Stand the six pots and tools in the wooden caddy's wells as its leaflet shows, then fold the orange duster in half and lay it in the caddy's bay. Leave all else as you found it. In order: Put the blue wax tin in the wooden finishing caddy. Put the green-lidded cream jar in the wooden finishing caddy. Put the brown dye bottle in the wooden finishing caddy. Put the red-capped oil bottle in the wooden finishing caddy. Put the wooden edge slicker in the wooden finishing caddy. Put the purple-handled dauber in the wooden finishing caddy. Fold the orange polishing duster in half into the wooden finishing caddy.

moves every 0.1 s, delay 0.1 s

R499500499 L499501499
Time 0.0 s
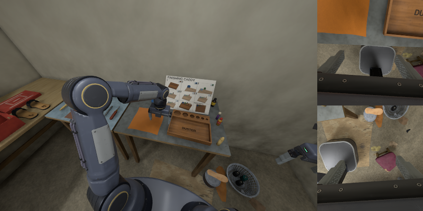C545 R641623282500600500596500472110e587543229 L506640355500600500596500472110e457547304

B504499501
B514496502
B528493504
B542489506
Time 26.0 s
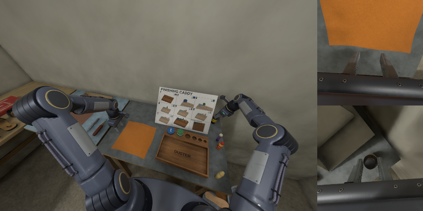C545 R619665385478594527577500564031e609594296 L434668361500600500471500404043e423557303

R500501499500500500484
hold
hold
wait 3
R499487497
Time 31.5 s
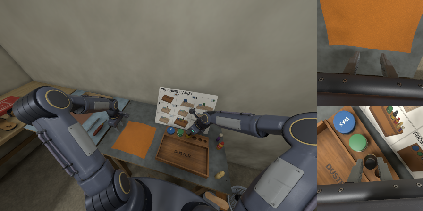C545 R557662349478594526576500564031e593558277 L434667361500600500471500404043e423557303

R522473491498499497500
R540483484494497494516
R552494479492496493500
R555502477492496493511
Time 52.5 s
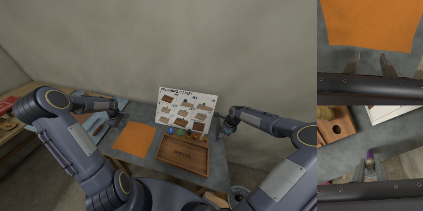C545 R609665343500600500557500582020e605566275 L434667361500600500471500404043e423557303

R455483489
R455491489
R461499491
R471504493
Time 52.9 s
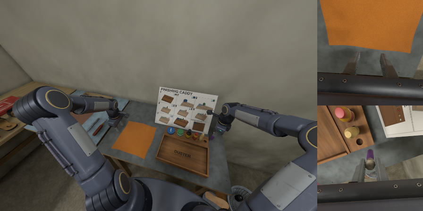C545 R593657339500600500557500582020e599559272 L434667361500600500471500404043e423557303

R485505496
hold
hold
hold
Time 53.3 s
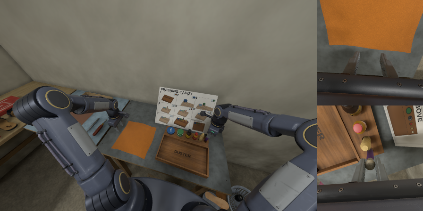C545 R585658338500600500557500582020e597558273 L434668361500600500471500404043e423557303

hold
hold
R500505498
R500510498
R500513499
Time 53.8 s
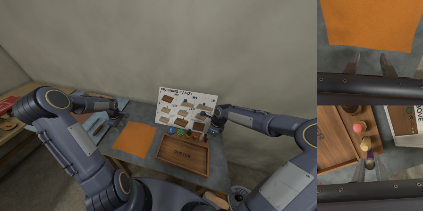C545 R585660338500600500557500582020e597558273 L434667361500600500471500404043e423557303

R500513499
R501513499
R501514499
R500510498
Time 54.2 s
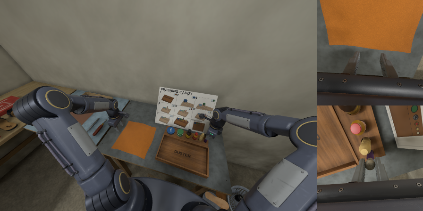C545 R585665338500600500557500582020e597560275 L434667361500600500471500404043e423557303

hold
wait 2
R500501499500500500510
hold
hold
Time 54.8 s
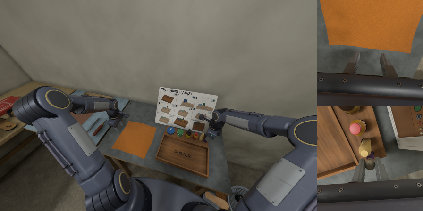C545 R585666338500600500557500582020e598560276 L434668361500600500471500404043e423557303

hold
hold
hold
hold
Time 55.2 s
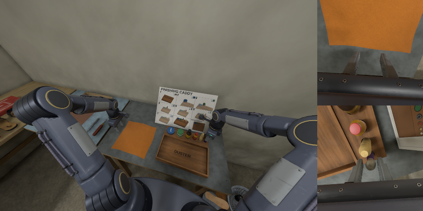C545 R585666338500600500557500582030e598560277 L434667361500600500471500404043e423557303

hold
hold
hold
hold
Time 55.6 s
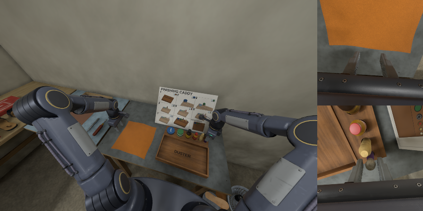C545 R585666338500600500557500582030e598560277 L434667361500600500471500404043e423557303

hold
R499486499
R495471500
R482461501500499500500
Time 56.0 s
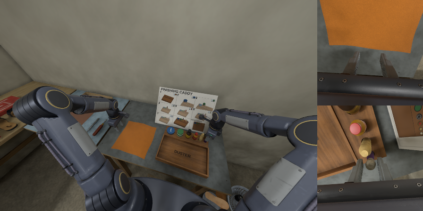C545 R585665338500600500557500582030e597560276 L434668361500600500471500404043e423557303

R468463501500498500503
R454475502500496500500
R447491502500494500505
R443504502499494500500
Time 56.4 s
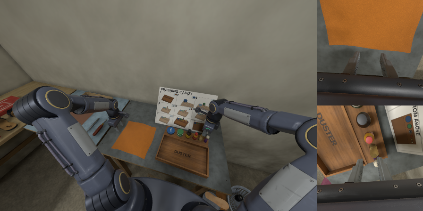C545 R573650339500600501555500584033e592555272 L434667361500600500471500404043e423557304

R442509502500495500500
R443511502500495500500
R442511501500494500503
R444511502500495500500
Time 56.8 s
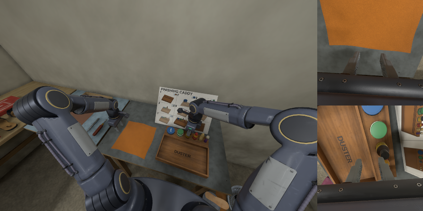C545 R549653340500600500548500588035e583556281 L434668361500600500471500404043e423557303

R443511502501495501500e473511524
R443511502501495501500
R443511502500494501503
R443510502500495500500
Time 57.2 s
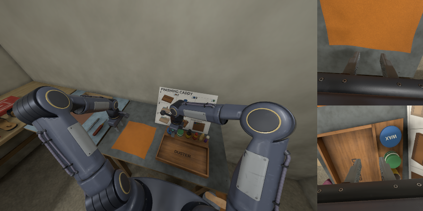C545 R526657342500600500541500591038e571560291 L434668361500600500471500404043e424557303

R444511502500496500500
R444512502501496500500
R447514502501495501503
R458515501501495501500
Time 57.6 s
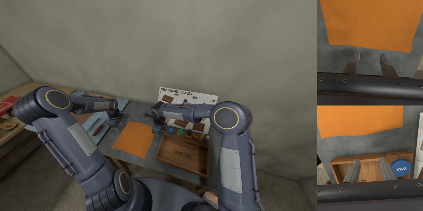C545 R502662343501600500535500594041e555567299 L434668361500600500471500404043e424557303

R471516500500496501500
R486511500
hold
hold
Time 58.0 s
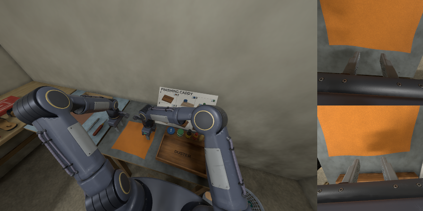C545 R489667344500600500530500596044e545573303 L434668361500600500471500404043e424557303

hold
R500500499
hold
R501506498 L501506498e496504501
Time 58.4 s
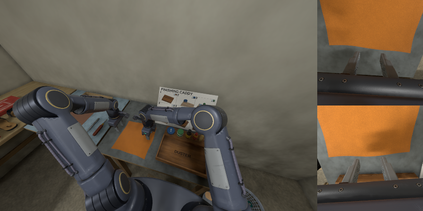C545 R489667344500600500530500595044e545573303 L434668361500600500471500404043e424557303

R503517496 L502516498500501500500
R504528495500501500500 L501527498
R503533496 L501533499
R502532497 L501532498501501500500
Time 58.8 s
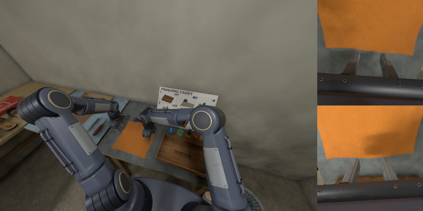C545 R489671344500600500530500595044e544575304 L435672361500600499470500405043e422560306

R501526498 L501525498
R501518499 L501516499
R500509499 L501509499
R500503499 L500504499
